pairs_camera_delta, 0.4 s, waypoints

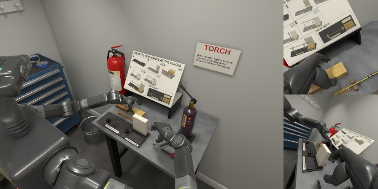R 74 218 891, -27 48 83, -26 -87 42, 47, tips 15 16 125, 23 78 126, 6 78 126, -10 41 66, -21 39 59. L -47 106 1174, 26 77 57, -58 61 -55, 68, tips 17 -22 125, 21 -104 125, 4 -106 126, -10 -40 66, -21 -39 60. Base. Camera 867, -2 -79 -61

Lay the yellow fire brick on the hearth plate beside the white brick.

R: position x=+0 y=+0 z=+0 grip=-1 thumb thumb_x=+0 thumb_y=+0 thumb_z=+0 middle middle_x=+0 middle_y=+0 middle_z=+0 ring ring_x=+0 ring_y=+0 ring_z=+0 little little_x=+0 little_y=+0 little_z=+0 | L: position x=+6 y=+35 z=+32 rotation rx=+0.0 ry=+0.6 rz=-0.1 grip=-1 thumb thumb_x=+0 thumb_y=+0 thumb_z=+0 index index_x=+0 index_y=-1 index_z=+0 middle middle_x=+0 middle_y=+0 middle_z=+0 ring ring_x=+0 ring_y=+0 ring_z=+0 little little_x=+0 little_y=+0 little_z=+0 | base forward=+0 left=+0 turn_left=+0.0
